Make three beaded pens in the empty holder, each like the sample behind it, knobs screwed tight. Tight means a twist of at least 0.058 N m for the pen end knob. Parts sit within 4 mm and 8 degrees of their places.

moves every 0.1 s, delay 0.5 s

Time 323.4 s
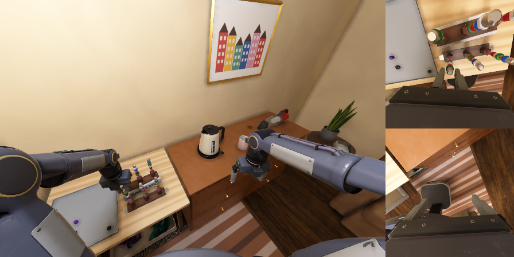C537 R558629329500600500600500504110e577542259 L418654331501600500593499538025e427543274

L500501500500447500500
L500501499500447500500
L500501499500448500500
L500501499500448501500
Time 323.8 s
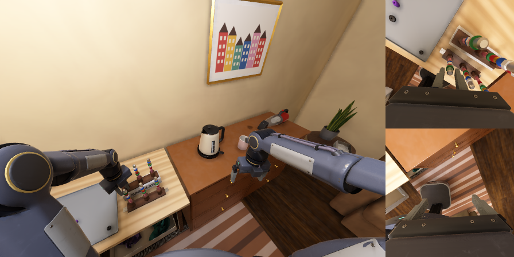C537 R558629329500600500600499504110e578542259 L418654331500600500537500593025e433543276

L500501499500448501500
L500501499500447500500
L500501499500447500500
L500501500500448500500
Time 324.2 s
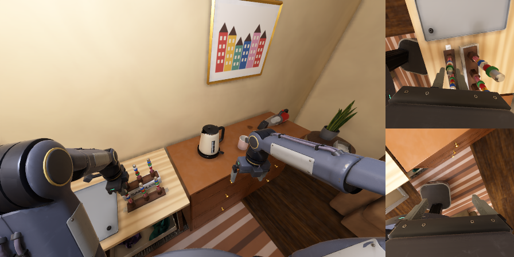C537 R558629329500600500600500504110e577542259 L418654331500600500458500591025e440543278

L500501499500451500500
L500501499500470500500
L500501499500489500500
hold
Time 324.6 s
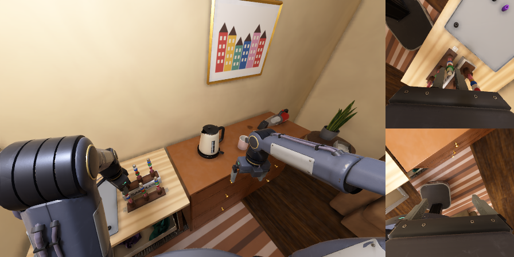C537 R558629329500600500600499504110e577542259 L418653331500600500406500533025e450544282

hold
L500501499500501500475
hold
hold
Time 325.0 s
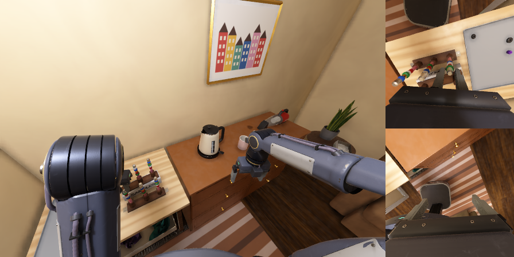C537 R558629329500600500600500504110e577542259 L418653331500600499401500486025e457546285

hold
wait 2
L499501499500504500500
L499501499500522500500
L500501499500542500500
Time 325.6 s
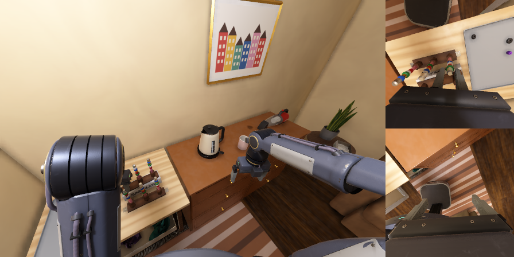C537 R558629329500600500600500504110e577542259 L418653331500600499401500486015e457546285

L500501499500551500500
L499501499500553500500
L499501499500551500500
L500501499501553499500
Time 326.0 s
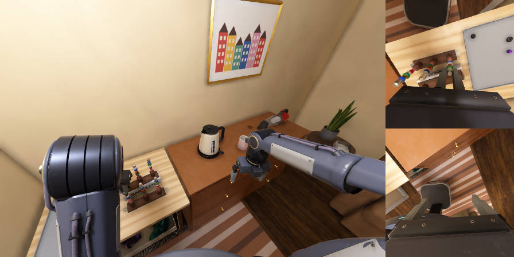C537 R558629329500600500600500504110e577542259 L418653331500600499400500501014e454545285

L500501499501553499500
L500501499500553500500
L500501499500553500500
L500501499500553499500
